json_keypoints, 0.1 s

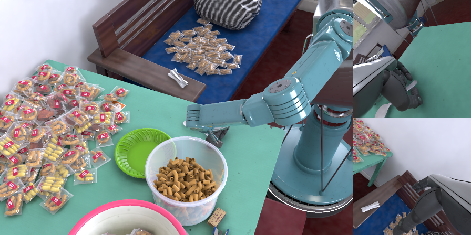R 566 25 281, 0 0 -100, 100 0 0, 96, tips 15 -12 123, 21 106 124, 4 106 125. L 351 435 -5, 1 3 -100, 30 95 3, 11, tips 17 -28 106, 18 -64 106, 6 -43 74. Camera 160 1269 1085, 25 -61 -75, -93 -38 1
{"right": {"points": [566.3, 24.5, 400.8, 508.3, 24.5, 280.8, 624.3, 24.5, 280.8], "thumb": [15.0, -12.0, 123.1], "index": [21.2, 105.6, 124.3], "middle": [4.0, 106.3, 125.3]}, "left": {"points": [349.6, 431.9, 115.0, 355.7, 450.1, -4.4, 346.3, 420.8, -5.4], "thumb": [17.4, -28.1, 106.2], "index": [17.7, -64.4, 106.4], "middle": [6.2, -43.4, 74.5]}}

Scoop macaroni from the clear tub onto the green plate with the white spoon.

{"right": {"points": [566.8, 25.1, 400.7, 508.8, 25.1, 280.7, 624.8, 25.1, 280.7]}, "left": {"points": [349.5, 432.7, 112.5, 354.9, 448.9, -6.9, 347.3, 425.0, -7.9], "thumb": [17.4, -33.1, 106.2], "index": [17.8, -61.4, 108.3], "middle": [6.2, -43.5, 75.0]}}
